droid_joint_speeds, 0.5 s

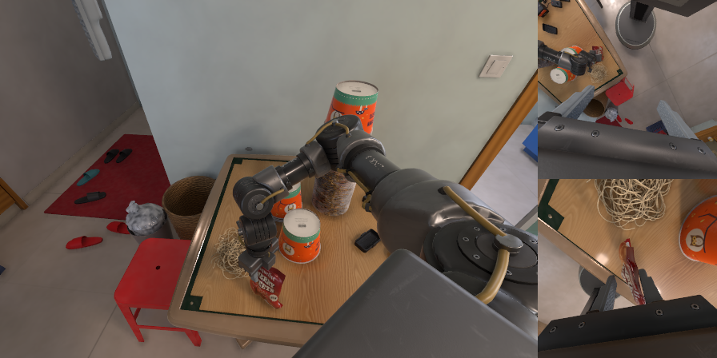R joints 76 39 -108 113 -69 -20 -28, 410 -261 139, 0 0 -100, 18 -98 0, 40. L joints 160 -10 -147 67 76 93 -69, 386 -28 762, 0 0 -100, 0 100 0, 110. Torso joints 870. Camera 115 -53 814, 58 -47 -66, -63 -78 0

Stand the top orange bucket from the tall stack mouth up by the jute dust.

[0.42, 0.01, -0.13, 0.29, -0.06, 0.25, 0.28, 0.64, -0.01, 0.01, 0.03, -0.01, -0.03, 0.02, -0.01, 0.00, -0.003]
